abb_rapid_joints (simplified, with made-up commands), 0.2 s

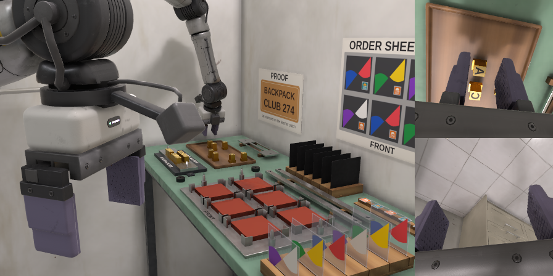R joints 5 47 4 105 50 -109 9, 410 -485 1169, 0 0 -100, 0 -100 0, 94. L joints 10 83 -87 81 62 -29 -22, 89 687 953, -23 25 -94, 74 67 0, 32. Torso joints 649. Base. Camera 626 -766 1326, -34 91 -25, 94 35 -2
T_ROB_R: MoveAbsJ [5.4,47.3,4.0,105.3,49.7,-108.5,9.0], v10, fine, tool0;
T_ROB_R: g_MoveTo 94.0;
T_ROB_L: MoveAbsJ [9.8,83.0,-86.6,81.3,62.1,-29.5,-22.3], v10, fine, tool0;
T_ROB_L: g_MoveTo 32.1;
Set_torso [648.9];
Set_base [0.0,0.0,0.0];

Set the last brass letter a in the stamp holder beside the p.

T_ROB_L: MoveAbsJ [9.8,83.0,-86.5,81.5,61.6,-29.6,-21.8], v10, fine, tool0;
